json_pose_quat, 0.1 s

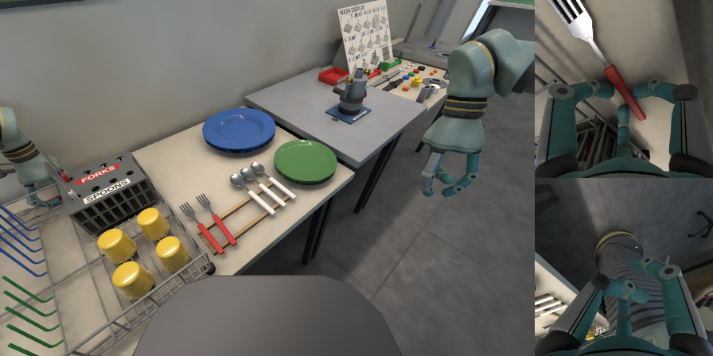R 426 -356 914, -34 0 -94, -94 0 34, 29, tips 0 26 110, 18 10 147, -18 11 146. L 523 586 761, -6 -6 -100, 74 66 -9, 29, tips 0 23 132, 19 -12 133, -19 -12 132. Base. Head 0 46. Camera 106 0 1274, 69 0 -72, 0 -100 0
{"right": {"position": [0.426, -0.356, 0.914], "rotation": [0.125, 0.697, -0.695, -0.121], "gripper": 0.029, "thumb": [0.000, 0.026, 0.110], "index": [0.018, 0.010, 0.147], "middle": [-0.018, 0.011, 0.146]}, "left": {"position": [0.523, 0.586, 0.761], "rotation": [0.016, -0.409, -0.911, 0.041], "gripper": 0.029, "thumb": [0.000, 0.023, 0.132], "index": [0.019, -0.012, 0.133], "middle": [-0.019, -0.012, 0.132]}, "base": [0.000, 0.000, 0.000], "head": [-0.001, 0.798]}

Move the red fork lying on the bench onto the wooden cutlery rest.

{"right": {"thumb": [0.000, 0.025, 0.111], "index": [0.018, 0.011, 0.146], "middle": [-0.018, 0.010, 0.146]}, "left": {"position": [0.523, 0.586, 0.760], "rotation": [0.017, -0.409, -0.911, 0.041], "gripper": 0.025, "thumb": [0.000, 0.020, 0.132], "index": [0.017, -0.010, 0.133], "middle": [-0.017, -0.010, 0.132]}}
